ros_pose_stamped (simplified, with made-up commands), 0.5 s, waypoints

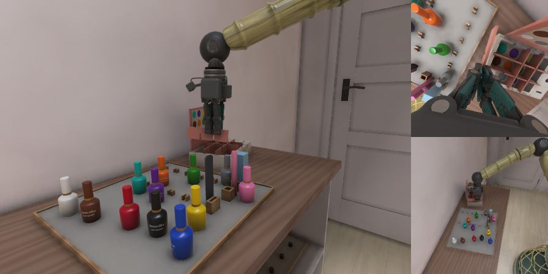R 710 -497 139, 4 0 -100, 5 -100 0, 3. Camera 433 110 256, 44 -87 -21, -90 -44 -3
pose: {position: {x: 0.7100, y: -0.4974, z: 0.1389}, orientation: {x: -1.000, y: -0.025, z: -0.019, w: 0.001}}
gripper: {position: 0.0033}

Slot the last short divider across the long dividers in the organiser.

pose: {position: {x: 0.7164, y: -0.5724, z: 0.1146}, orientation: {x: -1.000, y: 0.003, z: -0.024, w: -0.002}}
gripper: {position: 0.0000}
